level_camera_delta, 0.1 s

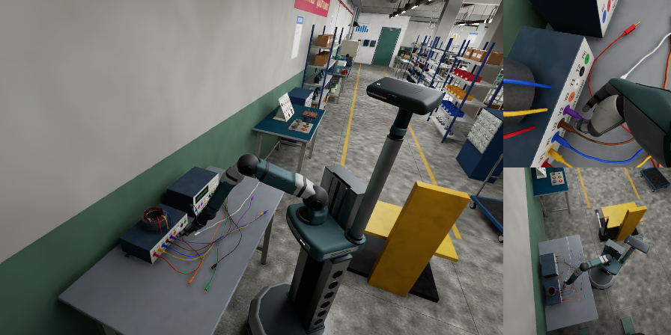R -300 1040 982, -78 48 -41, 11 74 66, 10, tips 16 29 124, 16 64 125, 6 43 74. Base. Camera 1108, 4 51 86, 100 -8 0

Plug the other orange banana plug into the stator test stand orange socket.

R524480492511485500499t499501500i500500500m500500500 B500500500
